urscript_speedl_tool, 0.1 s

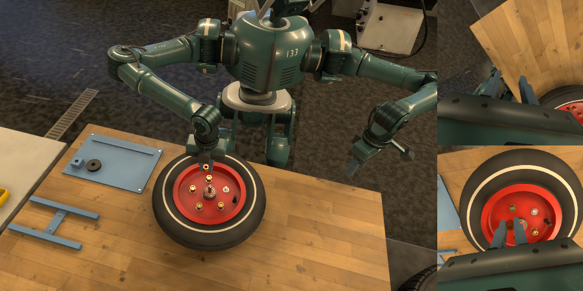R -3 748 550, 0 100 1, 99 0 -16, 16. L 440 699 529, -1 100 0, -83 -1 -56, 39. Base. Camera 894, 4 76 65, 100 -5 0

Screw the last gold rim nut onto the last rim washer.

speedl(in_tool([-0.082, 0.151, 0.062, -0.02, 0.03, -1.83]), a=5) # right
rq_move(255) # right
speedl(in_tool([0.000, 0.000, 0.000, 0.00, 0.00, 0.00]), a=5) # left
rq_move(164) # left
set_base([0.000, 0.000, 0.00])
